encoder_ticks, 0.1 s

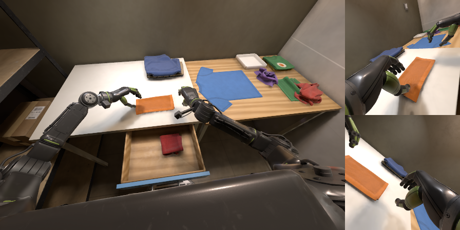R joints 27 39 -49 119 -7 -57 58, 528 -126 895, 52 9 -85, 84 14 53, 40, tips 14 19 124, 21 74 125, 4 74 126, -12 75 122, -28 77 109. L joints 39 42 -42 87 94 -42 -24, 554 131 886, 7 -51 -86, -73 56 -40, 45, tips 15 -17 124, 21 -76 125, 4 -77 125, -13 -77 122, -27 -79 110. Torso joints 416. Base. Head -8 55. Camera 94 -10 1374, 57 -8 -82, -14 -99 0
2360,2490,1493,3396,1967,1394,2705,40,14,19,124,21,74,125,4,74,126,-12,75,122,-28,77,109,2490,2521,1574,3037,3114,1567,1777,45,15,-17,124,21,-76,125,4,-77,125,-13,-77,122,-27,-79,110,416,0,0,2048,1957,2673

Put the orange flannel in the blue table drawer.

2360,2490,1493,3397,1967,1394,2705,40,15,20,124,21,74,125,4,75,126,-12,75,122,-28,77,109,2561,2492,1535,3000,3090,1486,1770,46,15,-17,124,21,-76,125,4,-77,125,-13,-78,122,-27,-79,110,416,0,0,2048,1957,2673
